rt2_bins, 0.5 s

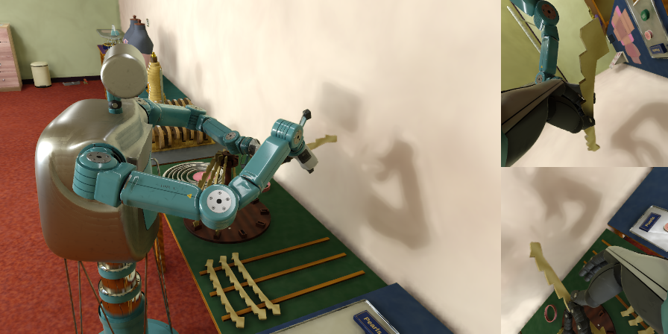R 621 22 453, 4 93 -36, 64 -30 -71, 32, tips 15 23 124, 21 70 126, 4 70 125. L 585 89 415, 98 -18 -7, 15 95 -27, 3, tips 15 -37 125, 21 -55 125, 4 -55 126. Base. Camera 341 -1077 950, 9 89 -44, 100 -8 4

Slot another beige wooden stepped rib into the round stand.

0 101 124 75 85 105 172 171 128 128 128 128 128 128 128 128 128 150 166 103 116 197 135 255 128 128 128 128 128 128 128 128 128 128 128 128
